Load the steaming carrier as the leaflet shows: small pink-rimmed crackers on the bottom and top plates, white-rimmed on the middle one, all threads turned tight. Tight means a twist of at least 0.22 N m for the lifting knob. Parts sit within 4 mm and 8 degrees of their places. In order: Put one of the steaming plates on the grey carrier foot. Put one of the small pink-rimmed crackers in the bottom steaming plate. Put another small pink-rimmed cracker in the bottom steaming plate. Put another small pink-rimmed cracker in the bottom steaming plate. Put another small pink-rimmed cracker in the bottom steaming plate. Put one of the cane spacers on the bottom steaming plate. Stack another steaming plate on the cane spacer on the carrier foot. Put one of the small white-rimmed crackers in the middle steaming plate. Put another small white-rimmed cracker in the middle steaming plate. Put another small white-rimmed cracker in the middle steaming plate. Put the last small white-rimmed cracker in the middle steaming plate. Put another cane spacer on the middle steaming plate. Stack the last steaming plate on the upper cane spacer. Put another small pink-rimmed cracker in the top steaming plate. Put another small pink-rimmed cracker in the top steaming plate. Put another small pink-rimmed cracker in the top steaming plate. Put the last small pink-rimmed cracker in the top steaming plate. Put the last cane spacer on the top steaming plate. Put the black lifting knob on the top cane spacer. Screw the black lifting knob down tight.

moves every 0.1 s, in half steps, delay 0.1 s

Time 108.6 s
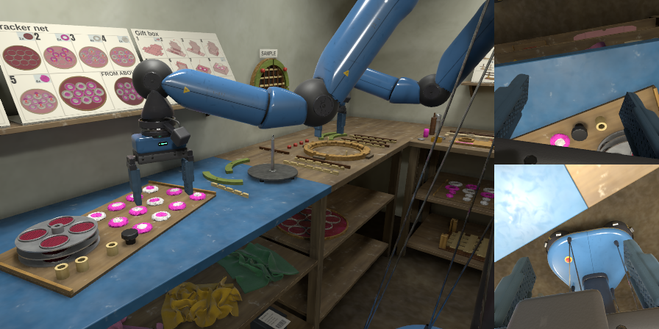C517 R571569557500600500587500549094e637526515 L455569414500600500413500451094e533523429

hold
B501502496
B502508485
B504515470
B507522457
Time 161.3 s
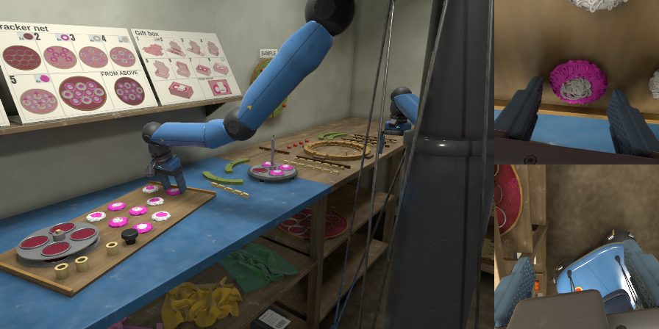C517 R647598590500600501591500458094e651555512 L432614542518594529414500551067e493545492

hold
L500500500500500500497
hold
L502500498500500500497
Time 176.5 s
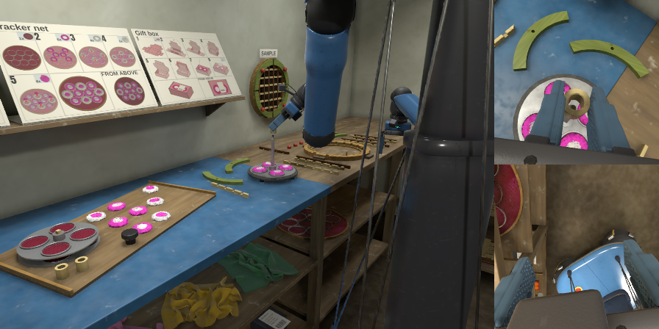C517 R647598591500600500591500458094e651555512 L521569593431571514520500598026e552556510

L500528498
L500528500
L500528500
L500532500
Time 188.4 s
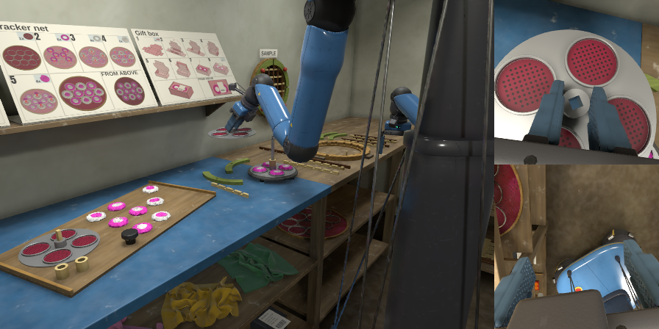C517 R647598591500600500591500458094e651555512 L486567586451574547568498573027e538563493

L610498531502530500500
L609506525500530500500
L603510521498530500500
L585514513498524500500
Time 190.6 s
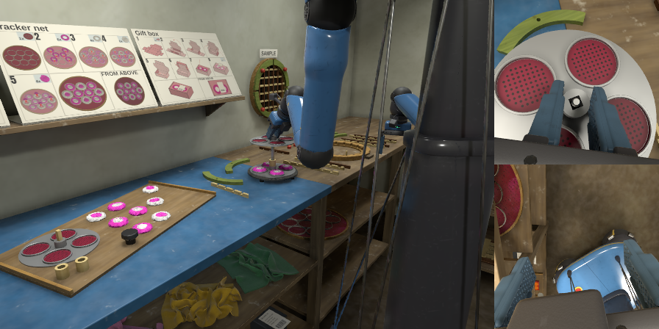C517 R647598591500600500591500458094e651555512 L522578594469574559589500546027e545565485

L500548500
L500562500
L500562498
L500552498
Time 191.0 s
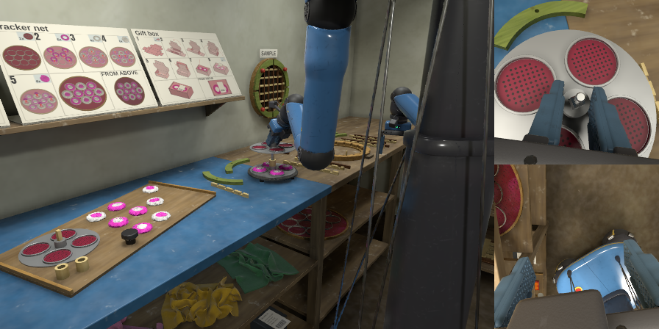C517 R647598591500600500591500458094e651555512 L522587594469574559589500546027e545565482

L500536498
L502524498
L500518500500500500513
L500510500
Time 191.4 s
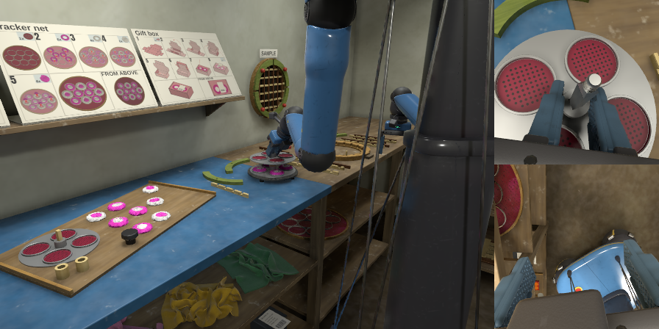C517 R647598591500600500591500458094e651555512 L522597594469574559589500546027e545566480

hold
hold
hold
hold
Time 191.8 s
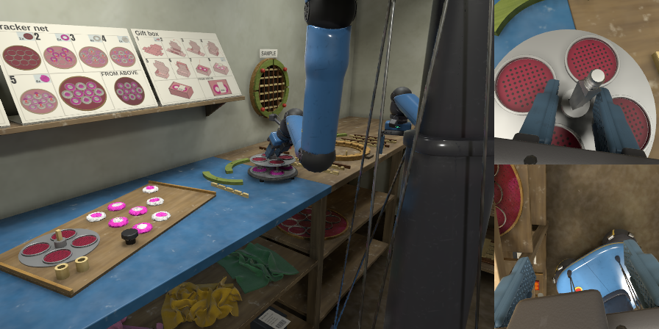C517 R647598590500600501591500458094e651555512 L522598594469574559589500546040e545566480

hold
hold
L509472483
L514446465
L508434444498494502500
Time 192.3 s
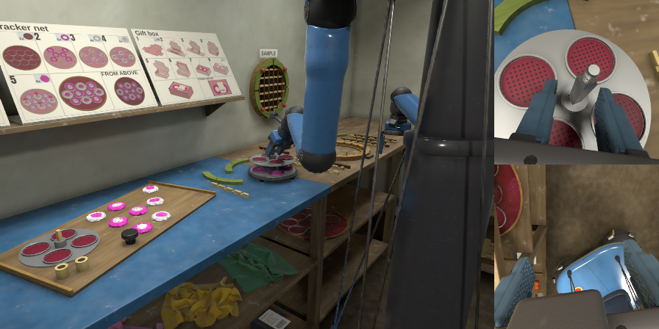C517 R647598591500600500591500458094e651555512 L524592590469574559589500546040e546566477

L490436429494488502500
L454462431492478501500
L418494441490468501500
L397516455490464503500
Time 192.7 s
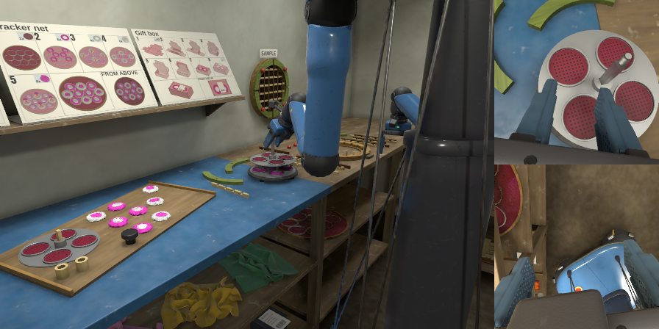C517 R647598590500600501591500458094e651555512 L514584576460577550580503559040e546567472

L390526467490462505533
L389530475494462506500
L389530477496464506500
L389528477498466506500
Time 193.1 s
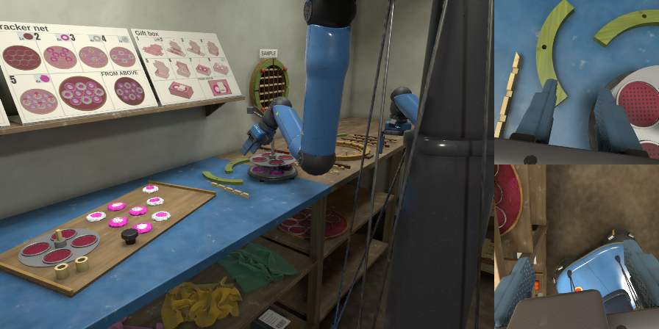C517 R647598591500600501591500458094e651555512 L491590570446577533561509578049e544566477

L387528475499466508500
L387526475501468508500
L389526473501470508500
L390522469501470508500
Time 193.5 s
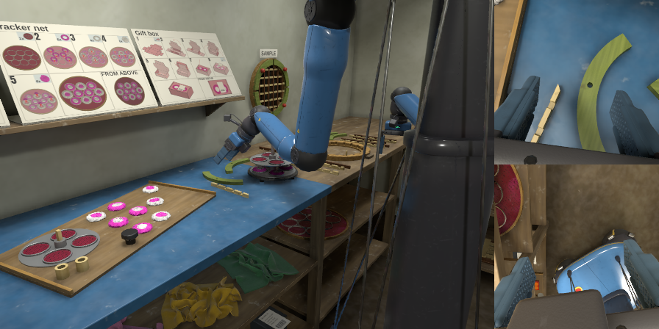C517 R647598590500600501591500458094e651555512 L469595566437575521543511589073e540565481

L390520467503472508500
L390518465505474510500
L392518463505476510500
L392516461507476508500
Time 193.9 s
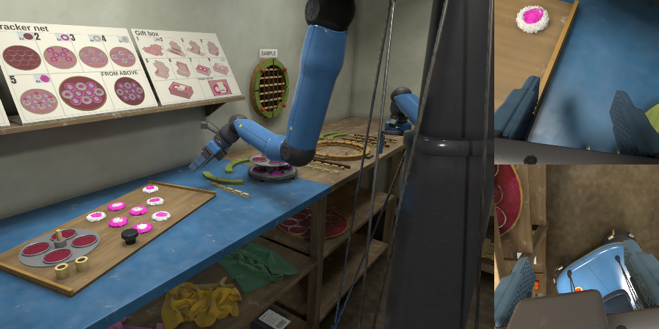C517 R647598590500600501591500458094e651555512 L443600558429569508521510597073e531563488

L392514459508478506500
L396512459510480507500
L404512460512482507500
L422508465510486507500
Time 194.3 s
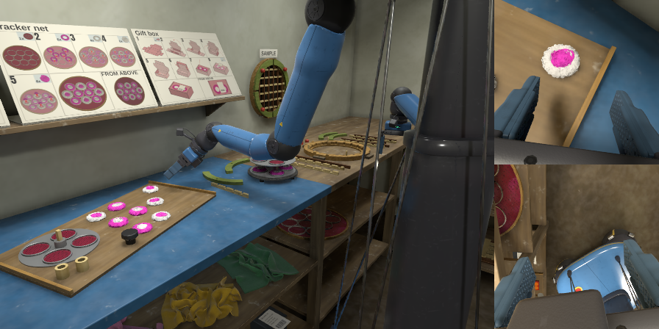C517 R647598591500600501591500458094e651555512 L420603550425566502506504600073e521560492

L443506474508490504500
L469502486
hold
hold
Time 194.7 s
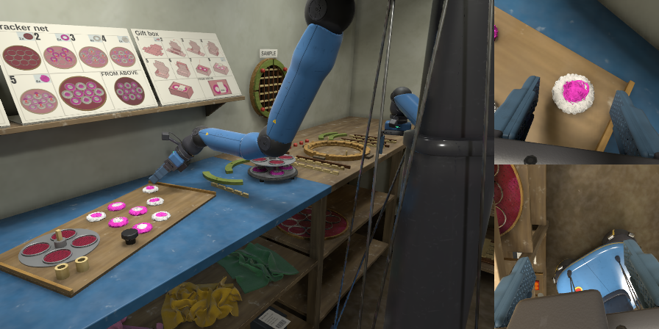C517 R647598590500600501591500458094e651555512 L413604546423564501502500600073e517558493

hold
L482518501
L464538500502500500497
L464540500
L476534500
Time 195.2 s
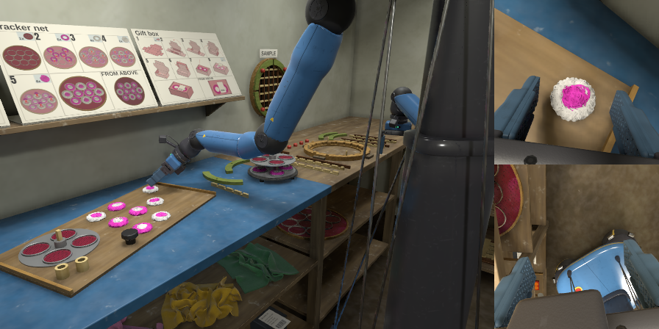C517 R647598590500600501591500458094e651555512 L409608546423564501501500600073e514556495

L490518499500500500497
L500504500500500500497
L502498500
L500498500500500500497
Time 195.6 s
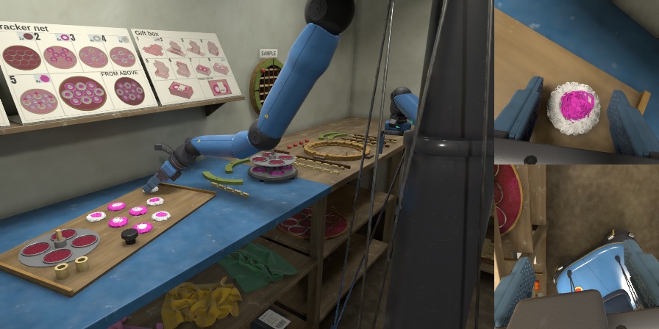C517 R647598591500600501591500458094e651555512 L406613547423564501501500600067e510554497

hold
L500500500500500500497
hold
L500500500500500500497
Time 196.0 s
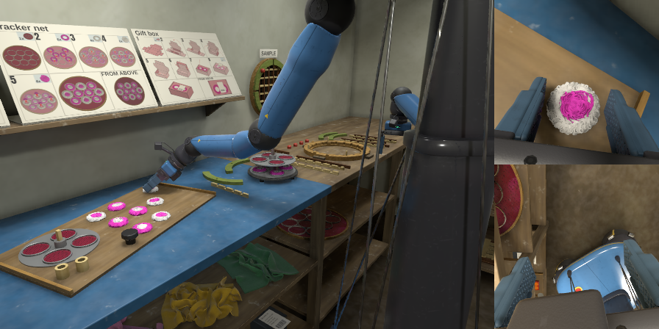C517 R647598591500600500591500458094e651555512 L406613546423564501501500600061e511554497

hold
L500498500500500500497
hold
L500500500500500500497
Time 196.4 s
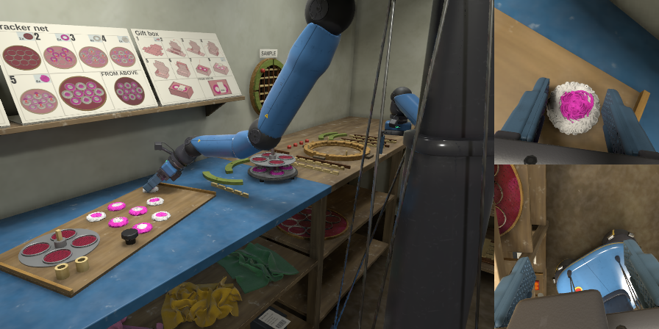C517 R647598590500600500591500458094e651555512 L406613547423564501501500600055e510554497

hold
L502496500500500500497
L506476504
L513456515500502500500
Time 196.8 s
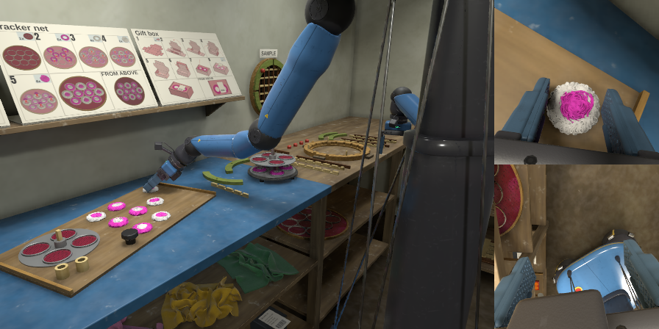C517 R647598591500600500591500458094e651555512 L406612547423564501501500600055e511554497

L535456542500506500500
L558468568500508498500
L569474580500508500500
L569476582500510500500
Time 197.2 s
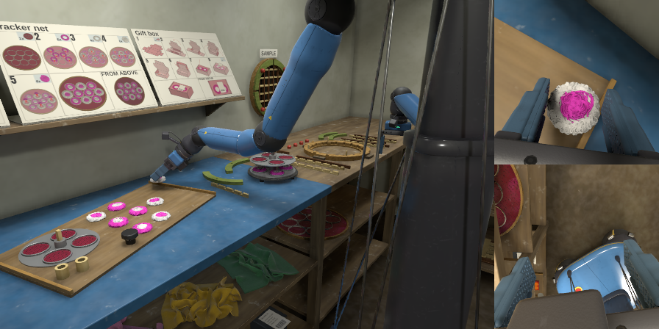C517 R647598590500600501591500458094e651555512 L415604558424565505506500600055e517556499

L569478580500510500500
L569476579502508502500
L571474577504508502500
L575474575504508502500
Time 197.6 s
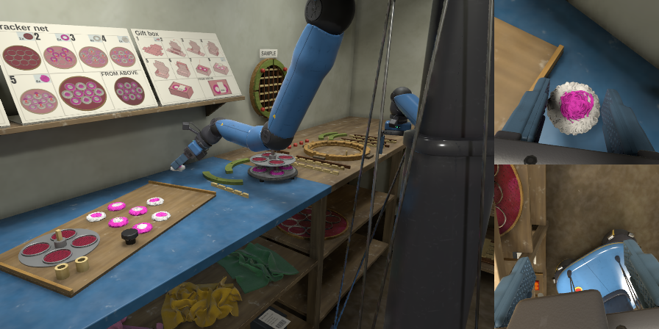C517 R647598591500600500591500458094e651555512 L431599575424564510513499599055e522555504

L578474573504506502500
L578472571504506502500
L580472567504506502500
L582472563504506502500
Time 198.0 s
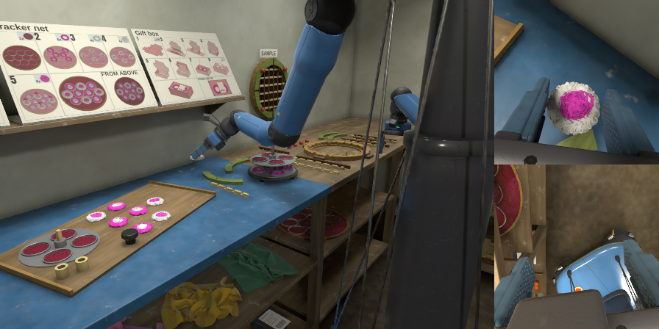C517 R647598591500600500591500458094e651555512 L446593589423562515517497598055e526555508

L584472561506506502500
L587472558506506500500
L591472552506504500500
L593472550506504500500
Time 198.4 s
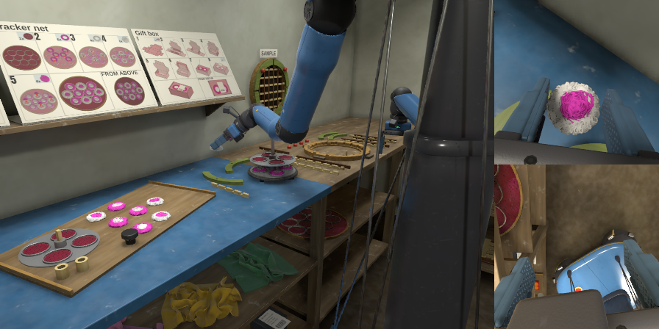C517 R647598591500600500591500458094e651555512 L465587603423560521521493597055e533553513

L595474544506504500500
L596476538506502500500
L598478532506500498500
L603480526506500498500
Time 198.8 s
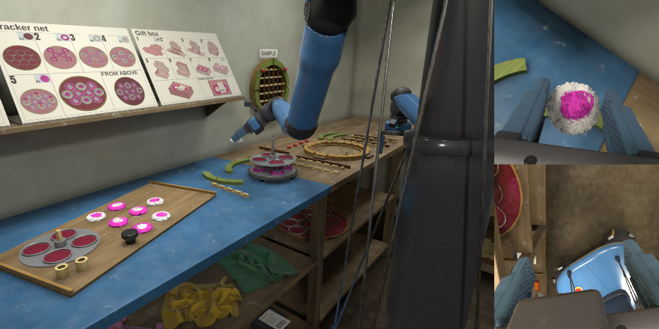C517 R647598591500600500591500458094e651555512 L489581613423559526524488596055e542551519

L605484519504500498500
L606490509502498498500
L604496497500494496500
L605502485498492496500
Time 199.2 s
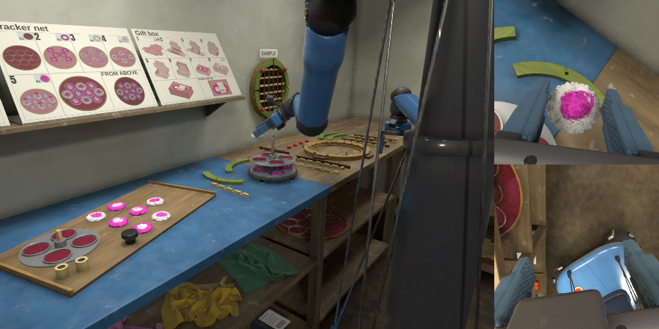C517 R647598591500600500591500458094e651555512 L512578616424559526522485596055e552549521

L600514470496490496500
L591526454492488496500
L578536439486484495500
L565542430484482497500
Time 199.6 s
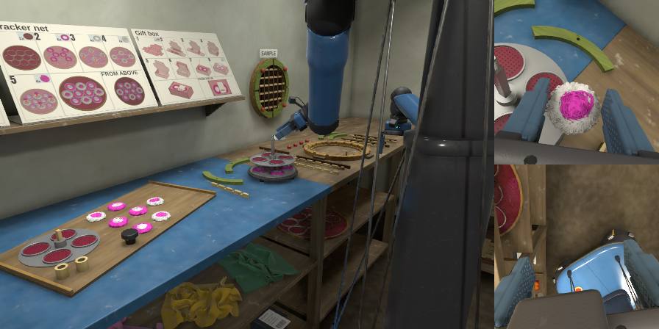C517 R647598591500600500591500458094e651555512 L533582608424562518514489598055e560549520

L544540435484486499500
L525532445486488499500
L512518469
L503506490
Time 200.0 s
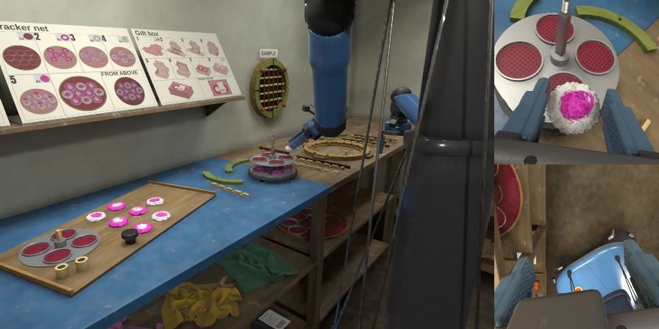C517 R647598590500600500591500458094e651555512 L542590595423564504504499600055e563550517

hold
hold
L484508501498500500500
L468516500
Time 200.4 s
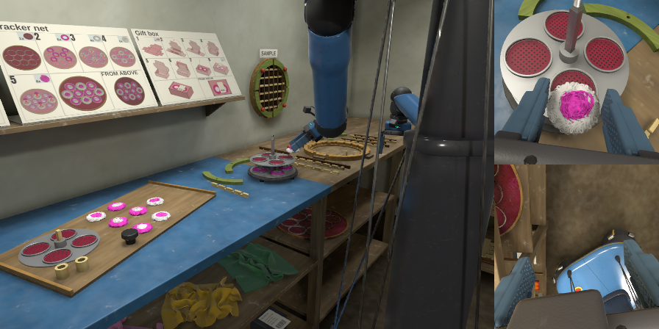C517 R647598591500600500591500458094e651555512 L542590595423564503503499600055e562550517

L464522500
L470524500
L482522501
L494518500500500500510
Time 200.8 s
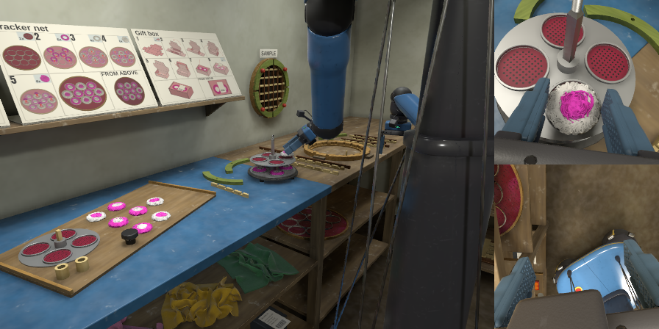C517 R647598591500600500591500458094e651555512 L535595595423564502503500600055e559551517

L500508500
hold
hold
L500500500
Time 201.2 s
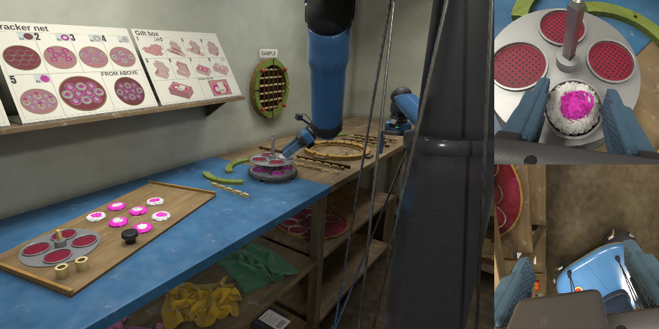C517 R647598591500600500591500458094e651555512 L534597595423564502503500600060e559551517

hold
hold
hold
L508472499500498498500
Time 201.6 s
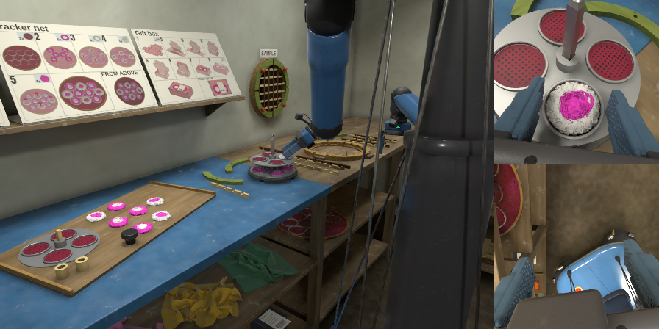C517 R647598591500600500591500458094e651555512 L534597595423564502503500600065e559551517

L508446497502494496500
L472442494506484492500
L426450491507472486500
L403462488509468485500
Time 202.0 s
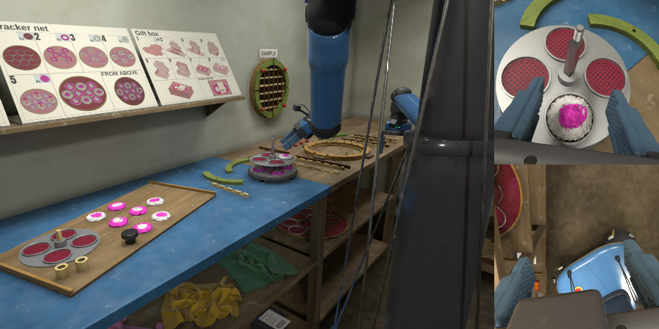C517 R647598590500600501591501458094e651555512 L528586594428569496491497600065e556551518

L397474483509470485500
L395482475509470487500
L398486472509472487500
L400492466509472489500
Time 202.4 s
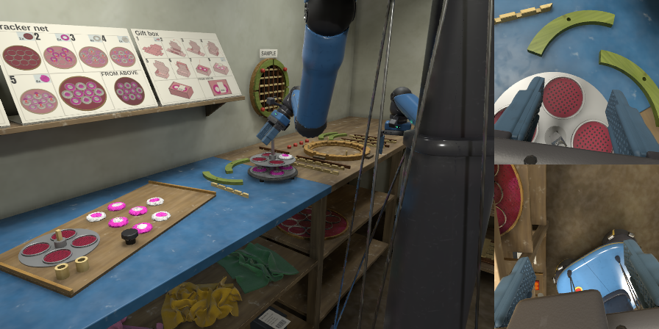C517 R647598591500600500591500458094e651555512 L505581590438577486469492595065e544550519

L400496462509472489500
L401500456509474489500
L403502452511474489509
L407506446511474491500
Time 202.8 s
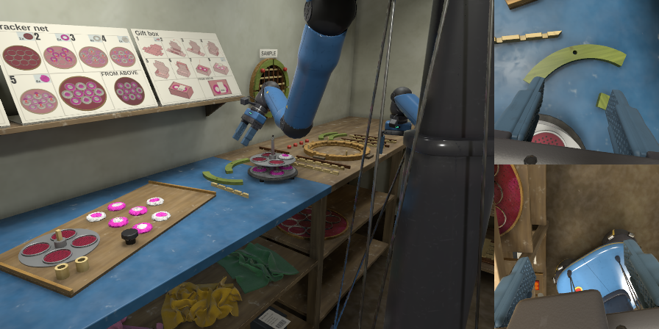C517 R647598591500600500591500458094e651555512 L486581582448583480451490587065e536551518

L409508442509474491500
L414510438509476491500
L416512435511476491500
L420516429511474491500
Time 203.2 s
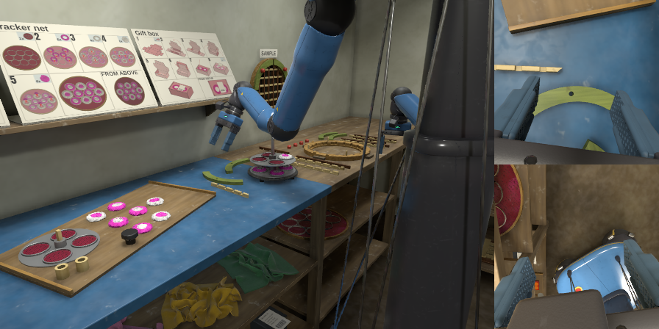C517 R647598591500600500591500458094e651555512 L464584567460589478433488573074e523552512

L425516425511474491500
L429518421511474491500
L433520418511474491500
L439522414511476491500
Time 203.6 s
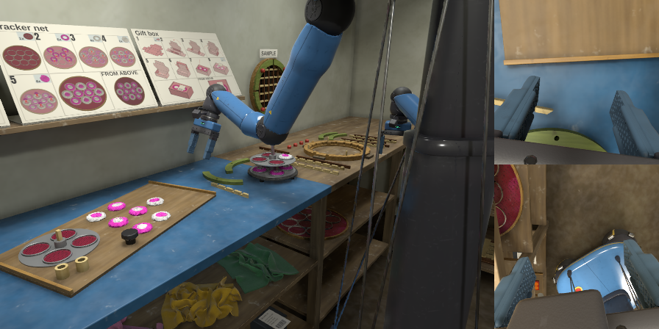C517 R647598591500600500591500458094e651555512 L450587552470593478420489559074e517553506

L446524410513476491500
L450526409513474491500
L456526405513474491500
L462526403515474491500
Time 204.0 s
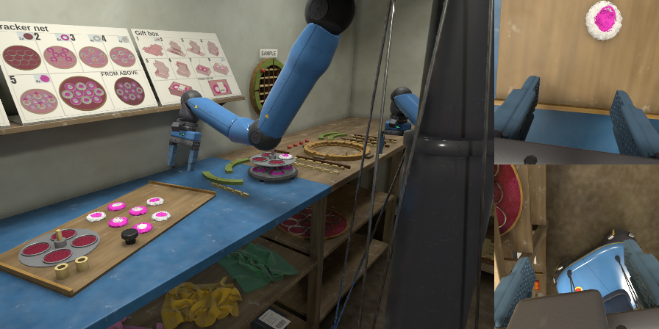C517 R647598591500600500591500458094e651555512 L437594530483597483409491539074e510555494

L468526402515474491500
L476528400517472491500
L484528401517472489500
L492526399519474489500
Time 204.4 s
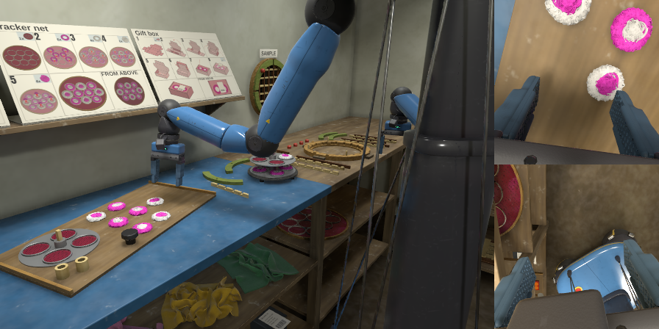C517 R647598591500600500591500458094e651555512 L431599511492599492402494521074e508556486

L498522404519476491500
L503516422516480493500
L506510444512484493500
L504504470506492496500
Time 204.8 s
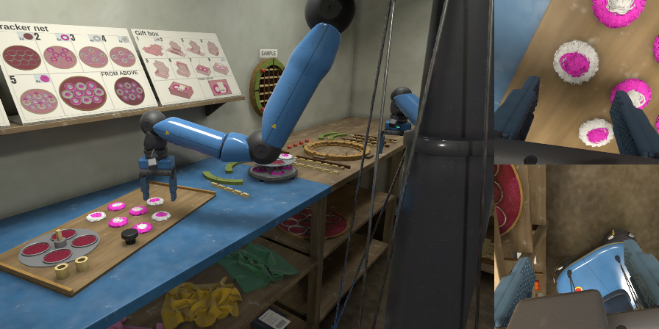C517 R647598590500600501591500458094e651555512 L431604491500600506400500502074e509558474

hold
L500500500500500500500
hold
L500504500
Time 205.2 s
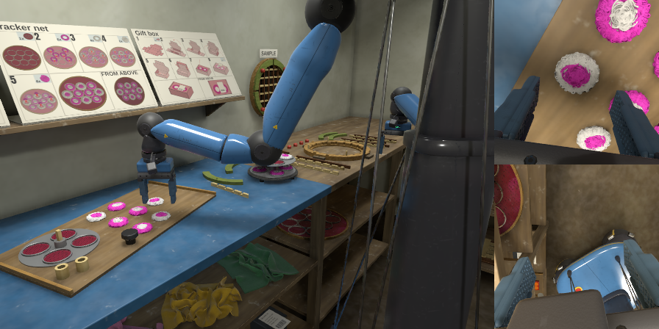C517 R647598591500600500591500458094e651555512 L431604490500600507400500501074e509558474

L500526502
L500548504500500500497
L500552504
L500542502
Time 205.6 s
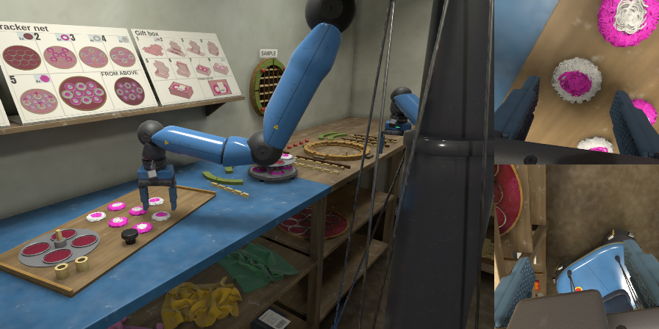C517 R647598590500600501591500458094e651555512 L431611491501600507400500501074e509559474

L502522500
L502506500500500500497
hold
L500498500500500500497
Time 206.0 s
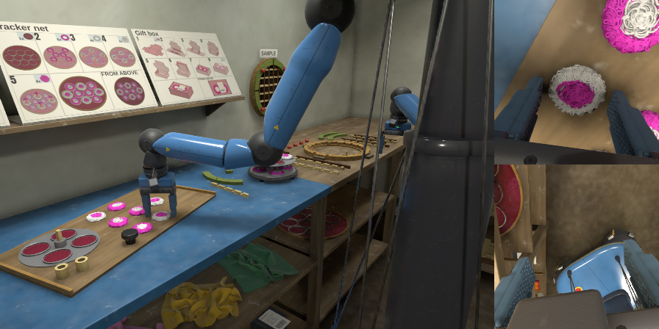C517 R647598590500600501591500458094e651555512 L431616491500600507400500501068e510559474

hold
L500500500500500500497
L500500500
L500500500500500500497
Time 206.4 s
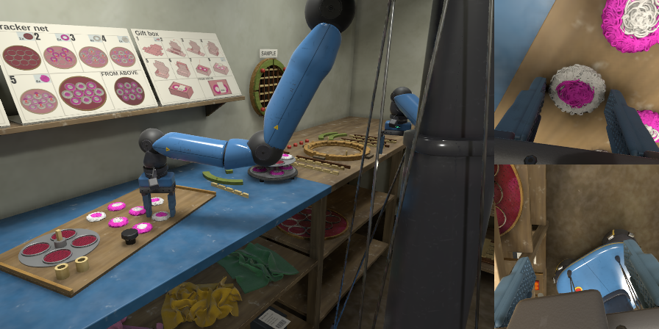C517 R647598591500600500591500458094e651555512 L431616491500600507400500501062e510559474

hold
L500498500500500500497
hold
L500500500500500500497
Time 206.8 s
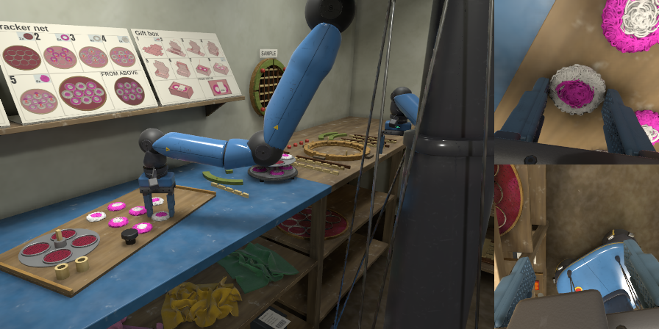C517 R647598590500600501591500458094e651555512 L431615491500600507400500501056e510559474

hold
L500496500
L500476506500500500497
L501458518
